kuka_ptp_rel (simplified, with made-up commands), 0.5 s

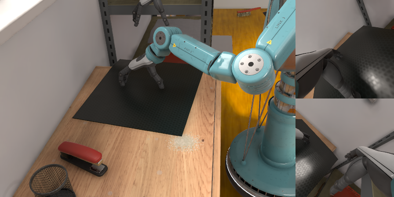R joints 87 5 -80 83 42 -88 75, 566 42 961, 0 0 -100, 100 0 0, 96, tips 15 -12 123, 21 106 124, 4 106 125. L joints 45 42 -45 97 34 -65 35, 569 248 820, 0 -1 -100, -99 11 0, 96, tips 15 22 117, 21 -117 118, 4 -117 119. Torso joints 280. Camera 333 1090 1411, 20 -78 -60, -98 -20 -8

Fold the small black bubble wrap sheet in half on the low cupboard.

L: PTP_REL {A1 -0.50, A2 -0.28, A3 -0.16, A4 -0.70, A5 -0.49, A6 0.88, A7 -0.05}
